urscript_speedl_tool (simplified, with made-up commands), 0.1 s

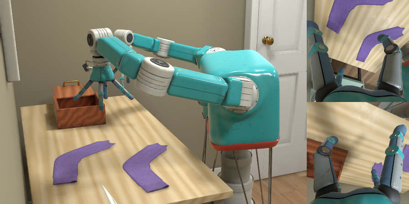R -137 487 1852, 0 100 0, -14 0 -99, 115, tips 0 -64 124, 92 0 112, 0 64 124, -94 0 111. L -179 420 1372, 0 100 0, 0 0 100, 115, tips 0 64 124, 96 0 109, 0 -64 124, -96 0 109. Base. Camera 680, -1 30 96, 100 2 0

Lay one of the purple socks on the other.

right: speedl(in_tool([-0.012, 0.199, 0.096, 0.01, 0.00, 0.55]), a=5)
right: rq_move(53)
right: set_thumb([0.000, 0.021, 0.001])
right: set_index([0.000, 0.000, 0.000])
right: set_middle([0.000, -0.041, 0.002])
right: set_ring([0.000, 0.000, 0.000])
left: speedl(in_tool([0.097, -0.075, 0.154, -0.01, 0.01, -0.14]), a=5)
left: rq_move(55)
left: set_thumb([0.000, -0.021, 0.001])
left: set_index([0.000, 0.000, 0.000])
left: set_middle([0.000, 0.041, 0.001])
left: set_ring([0.000, 0.000, 0.000])
set_base([0.006, 0.000, 0.00])
